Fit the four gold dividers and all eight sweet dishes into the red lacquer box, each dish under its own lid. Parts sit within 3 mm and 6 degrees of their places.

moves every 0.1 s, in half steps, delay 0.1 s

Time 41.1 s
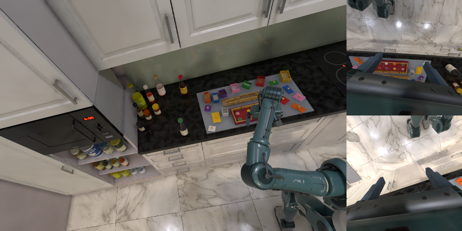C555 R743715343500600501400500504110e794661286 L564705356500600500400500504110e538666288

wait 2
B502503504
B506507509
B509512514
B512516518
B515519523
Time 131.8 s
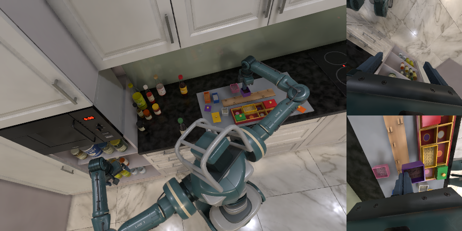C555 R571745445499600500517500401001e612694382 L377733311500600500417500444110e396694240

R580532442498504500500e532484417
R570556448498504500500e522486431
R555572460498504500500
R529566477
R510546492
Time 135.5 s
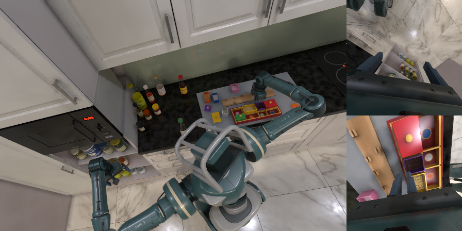C555 R585762433500600501503501400013e619692367 L377733311500600500417500444110e396694240

R399496533500560500500e479568587
R425500524500546500500e486584570
R452498517502532500500e491594550
R466498515502526502500e485626546
R466500513502524502500e469642549
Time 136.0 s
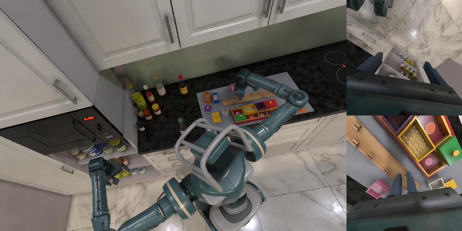C555 R562761440501600500460500408013e614711387 L377733311500600500417500444110e396694240

R464500513500522500500e457612545
R454496515502524500500e447572546
R437500520500536500500e437548550
R419502526500548500500e430526554
R405500531500558500500e420506558
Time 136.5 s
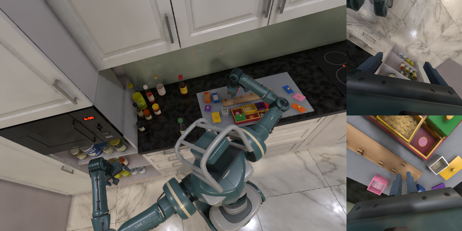C555 R550761444500600500438500421013e603737400 L377733311500600500417500444110e396694240

R395500533500564500500e418494554
R389500535500568502500e413482551
R387500537502570502500e413470545
R389504535502566502500e413464539
R391508535500558502500e413462531
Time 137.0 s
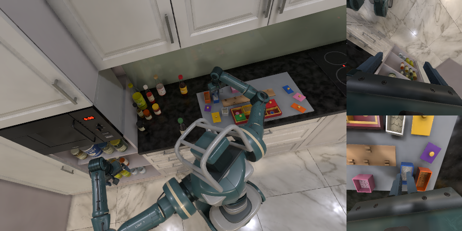C555 R523761454500600500405500469013e580734414 L377733311500600499417500444110e396694240

R415516527500538502500e429476520
R444524518500518502500e454494509
R476524509500506502500
R492512504
hold
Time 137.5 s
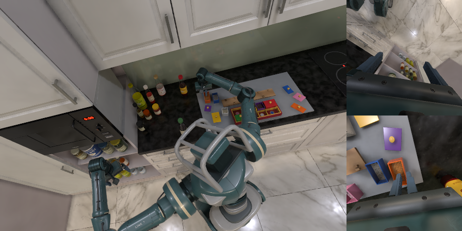C555 R504765460500600500400500499013e564730419 L377733311500600500417500444110e396694240

hold
hold
R500514500
R500526500500498500500
R500528500
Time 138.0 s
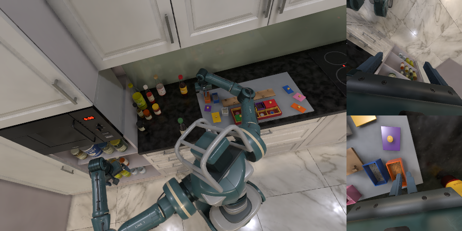C555 R504768460500600500400500498013e564730419 L377733311500600500417500444110e396694240

R500520500500500500486
R500512500
hold
hold
R500496500
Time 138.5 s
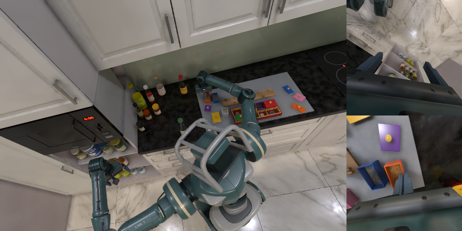C555 R504771460500600500400500498001e565732419 L377733311500600500417500444110e396694240

R500476500500498500500
R504450498502494500500
R520422485502478500500e516458502
R539410471500460500500e542440495 Le500500500
R565420454500446500500e572440484
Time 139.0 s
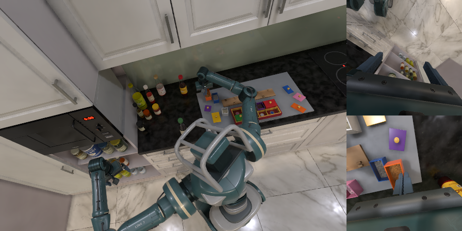C555 R506759458500600501401500487001e566728419 L377733311500600499417500444110e396694240

R584444439498438498500e593460471
R598468429498434498500e603480461
R600486425498436498500e605498451
R602496425498436498500
R604498425498434500500
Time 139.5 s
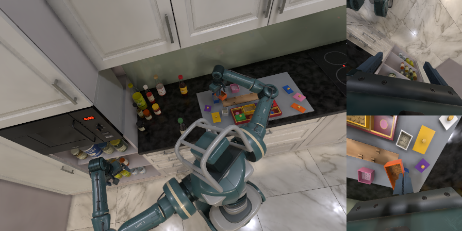C555 R529748441500600501424500435001e590719410 L377733311500600500417500444110e396694240

R604500425498434500500
R604502425500434498500
R602502425500434498500
R604502425498434498500
R602506425498438500500
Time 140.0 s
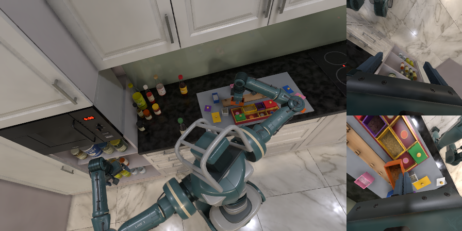C555 R556748420499600501475500403001e615721388 L377733311500600500417500444110e396694240

R598516427498442500500e562490358
R580538442500458498500e546468361
R555558458500478498500
R529558479500490500500
R510544494
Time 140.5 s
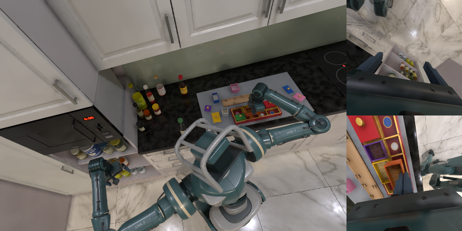C555 R576758405499600500512500401001e628718354 L377733311500600500417500444110e396694240

R500524500
R498508500
hold
R500500500
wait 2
R502502502
R502504502
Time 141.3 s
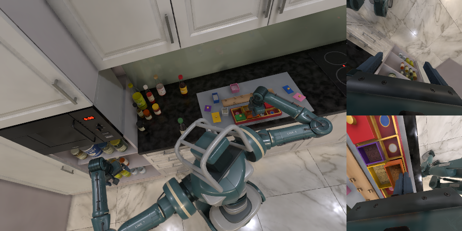C555 R577763405499600500513500401001e629718351 L377733311500600500417500444110e396694240

R502508500
R500508500
R500510500
R498510500
R500510500
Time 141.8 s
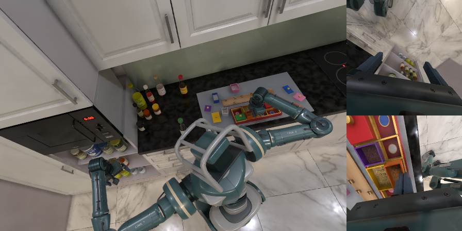C555 R577765405499600500512500401001e629718350 L377733311500600500417500444110e396694240

R500510500
R500510500
R500510500
R500510500
R500510500
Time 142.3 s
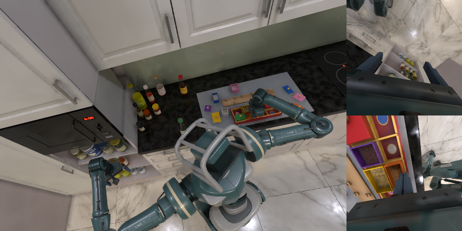C555 R577768405499600500512500401001e629717350 L377733311500600500417500444110e396694240

R500508500
hold
hold
R500500500500500500512
hold
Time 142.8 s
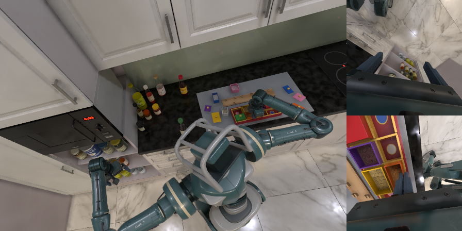C555 R577769405499600500513500401001e629717350 L377733311500600500417500444110e396694240

hold
hold
R500496500
R498476500500502500500
R492458502500508500500
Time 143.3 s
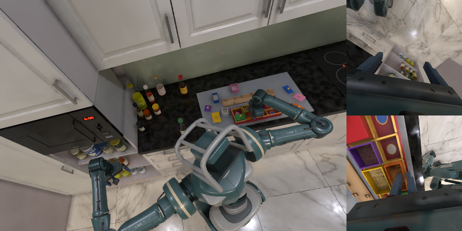C555 R577769405499600500512500401013e629717350 L377733311500600500417500444110e396694240

R470458511500528500500e493506544
R451466519500550500500e486508572
R441478526500562500500
R441488524500566500500
R443496522500568500500
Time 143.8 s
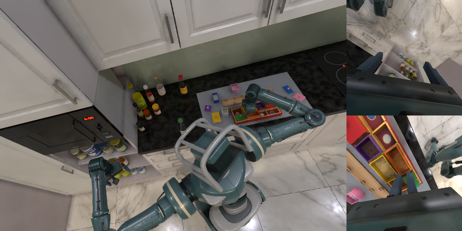C555 R566760409499600500475500403013e627718363 L377733311500600500417500444110e396694240

R443498524500568500500
R441498524500568500500
R441500524500568500500
R441500524500566502500
R441502524500566502500
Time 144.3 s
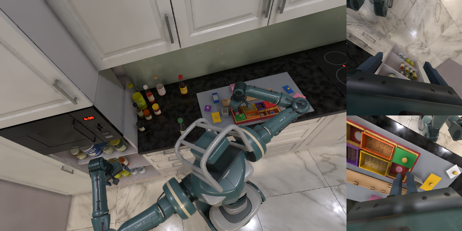C555 R551759416500600500423500436013e618720383 L377733311500600500417500444110e396694240

R441504524500566500500
R443506522502566500500
R443510522502564500500
R447516522500556500500
R458526515500538502500
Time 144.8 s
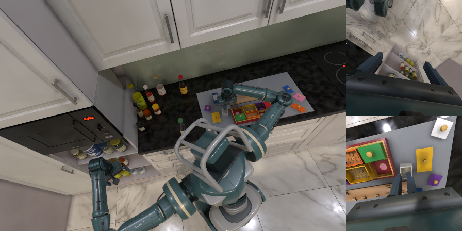C555 R535761422500600500401500490013e606724399 L377733311500600500417500444110e396694240

R476530509500516502500
R490520504
R496508502
hold
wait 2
R500512500500502500500
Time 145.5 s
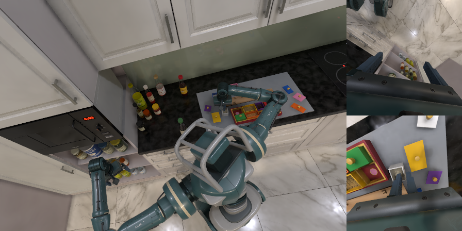C555 R530766424500600500400500502013e601726403 L377733311500600500417500444110e396694240

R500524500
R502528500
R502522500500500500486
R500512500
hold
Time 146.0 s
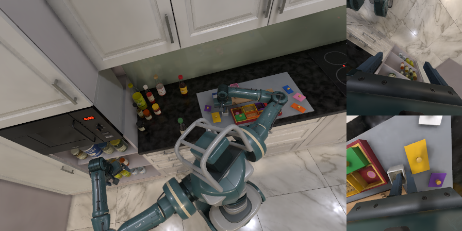C555 R531771424500600500400500503012e602727402 L377733311500600500417500444110e396694240

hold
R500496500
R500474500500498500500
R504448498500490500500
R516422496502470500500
